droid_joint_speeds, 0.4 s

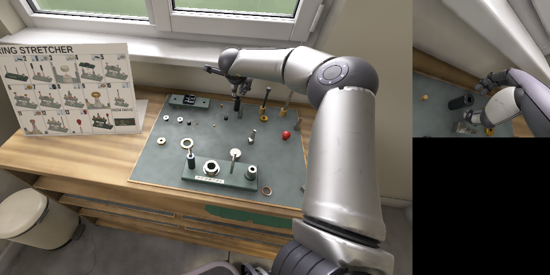R joints 123 35 32 72 89 63 -88, 615 -336 891, -1 0 -100, 50 -87 0, 36, tips 13 15 104, 20 64 106, 5 64 105, -9 33 56. Torso joints 682. Base. Head -20 51. Camera 123 -28 1348, 59 -21 -78, -34 -94 0

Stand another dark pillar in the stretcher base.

[-0.03, 0.00, 0.00, -0.01, -0.01, -0.02, 0.01, 0.57, 0.000, 0.006, 0.000, 0.000, -0.006, 0.000, 0.000, -0.007, 0.000, 0.000, 0.000, 0.000, 0.000, 0.000, 0.000, 0.000, 0.00, 0.00]
